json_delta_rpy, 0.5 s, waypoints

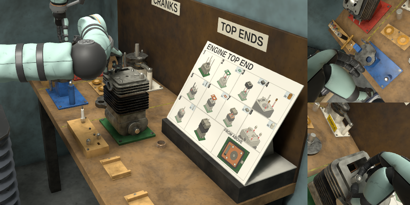R 543 -37 991, -2 -2 -100, 93 37 -2, 9, tips 15 23 90, 16 52 92, 6 37 55. L 455 229 1047, -1 -42 -91, 0 -91 42, 32, tips 13 -16 105, 20 -61 105, 5 -62 105. Base. Camera 96 -1165 1477, 42 79 -44, 89 -46 2

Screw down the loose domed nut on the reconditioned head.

{"right": {"position": {"x": 1.9, "y": 2.6, "z": 0.5}, "rotation": {"roll": 1.0, "pitch": -0.2, "yaw": 63.2}, "grip": 0.07, "thumb": {"thumb_x": 0.0, "thumb_y": 3.3, "thumb_z": 0.1}, "index": {"index_x": -1.1, "index_y": -1.7, "index_z": 0.0}, "middle": {"middle_x": 0.0, "middle_y": -1.0, "middle_z": 8.0}}, "left": {"position": {"x": -0.1, "y": 1.0, "z": -0.2}, "thumb": {"thumb_x": -0.4, "thumb_y": 0.3, "thumb_z": 0.0}, "index": {"index_x": 0.2, "index_y": -0.2, "index_z": 0.4}, "middle": {"middle_x": -0.1, "middle_y": -0.3, "middle_z": -0.1}}}
